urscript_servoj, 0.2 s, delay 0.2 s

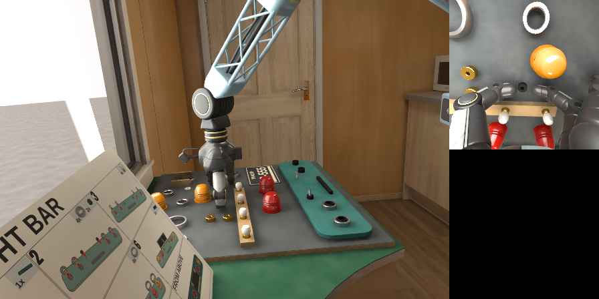R joints -30 57 -36 95 46 43 49, 767 71 17, 1 1 -100, 22 -97 -1, 25, tips 0 -25 158, 30 124 157, 0 23 160, -30 124 158. Torso joints 592. Base. Camera 550 847 381, 24 -94 -26, -97 -22 -9
servoj([-0.5273, 0.9907, -0.6221, 1.6624, 0.8059, 0.7530, 0.8537])
rq_move(213)
set_thumb([0.000, -0.025, 0.158])
set_index([0.030, 0.124, 0.157])
set_middle([0.000, 0.023, 0.160])
set_ring([-0.030, 0.124, 0.158])
set_torso([0.592])
set_base([0.000, 0.000, 0.0000])

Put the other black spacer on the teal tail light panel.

servoj([-0.5263, 0.9940, -0.6200, 1.6612, 0.8068, 0.7519, 0.8537])
rq_move(233)
set_thumb([0.000, -0.019, 0.158])
set_middle([0.000, 0.016, 0.160])
set_base([0.000, 0.000, -0.0001])
